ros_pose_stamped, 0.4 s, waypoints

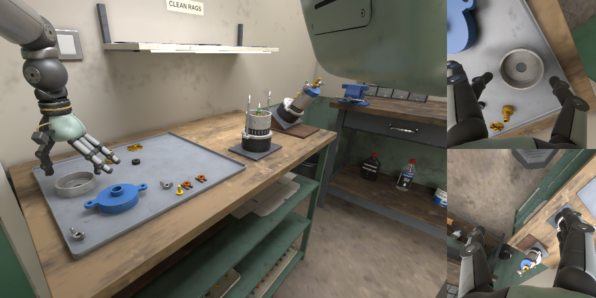R 449 -183 362, 0 0 -100, 0 100 0, 126, tips 0 -75 145, 23 74 147, 0 74 147, -23 74 147. L 356 593 59, -1 0 -100, -6 100 0, 100, tips 0 59 145, 23 -99 133, 0 -58 147, -23 -102 130. Base. Camera -153 219 343, 92 -2 -40, -2 -100 2
right_pose: {position: {x: 0.4490, y: -0.1828, z: 0.3624}, orientation: {x: 0.000, y: -1.000, z: 0.000, w: 0.001}}
right_gripper: {position: 0.1261}
right_thumb: {thumb_x: 0.0000, thumb_y: -0.0753, thumb_z: 0.1451}
right_index: {index_x: 0.0230, index_y: 0.0736, index_z: 0.1467}
right_middle: {middle_x: 0.0000, middle_y: 0.0736, middle_z: 0.1467}
right_ring: {ring_x: -0.0230, ring_y: 0.0736, ring_z: 0.1467}
left_pose: {position: {x: 0.3558, y: 0.5928, z: 0.0591}, orientation: {x: 0.031, y: -1.000, z: -0.001, w: 0.006}}
left_gripper: {position: 0.0998}
left_thumb: {thumb_x: 0.0000, thumb_y: 0.0594, thumb_z: 0.1454}
left_index: {index_x: 0.0230, index_y: -0.0986, index_z: 0.1326}
left_middle: {middle_x: 0.0000, middle_y: -0.0581, middle_z: 0.1471}
left_ring: {ring_x: -0.0230, ring_y: -0.1020, ring_z: 0.1296}
base: {forward: 0.0000, left: 0.0000, turn_left: 0.000}

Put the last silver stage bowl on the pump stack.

right_pose: {position: {x: 0.4489, y: -0.1828, z: 0.3625}, orientation: {x: 0.000, y: -1.000, z: -0.001, w: 0.000}}
left_pose: {position: {x: 0.3538, y: 0.5911, z: 0.0263}, orientation: {x: 0.031, y: -1.000, z: -0.001, w: 0.006}}
left_gripper: {position: 0.1004}
left_thumb: {thumb_x: 0.0000, thumb_y: 0.0598, thumb_z: 0.1453}
left_index: {index_x: 0.0230, index_y: -0.1025, index_z: 0.1291}
left_middle: {middle_x: 0.0000, middle_y: -0.0584, middle_z: 0.1470}
left_ring: {ring_x: -0.0230, ring_y: -0.1017, ring_z: 0.1300}
